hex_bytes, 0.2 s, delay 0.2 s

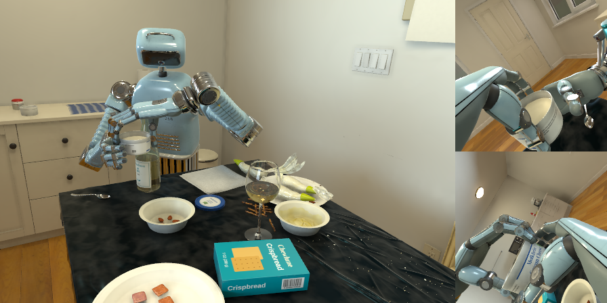R -257 298 882, 94 -26 -23, -24 0 -97, 108, tips 16 23 126, 25 155 127, 6 155 127, -11 156 123, -28 156 103. L -247 282 878, -19 98 8, 97 18 18, 86, tips 16 -37 130, 25 -140 128, 6 -140 128, -11 -135 123, -28 -137 106. Camera 513, 1 33 94, 100 -4 0

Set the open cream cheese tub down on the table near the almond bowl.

83B7FE6538008008000008008008008008008008008008008008008008008008007C78027E680A7F47AD55D800800800800800800800800800800800800800800800
